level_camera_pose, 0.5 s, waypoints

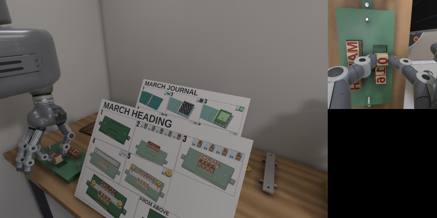R -366 405 497, 14 96 -25, -55 -14 -83, 17, tips 0 -21 175, 30 95 176, 0 19 178, -30 95 176. Base. Camera 1265, 1 42 91, 100 -2 0
R409601374514596475445486417017t500500500i500500500m500500500r500500500 B500500500

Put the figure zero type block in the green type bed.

R408604375514596475446486417002t500508497m500487496
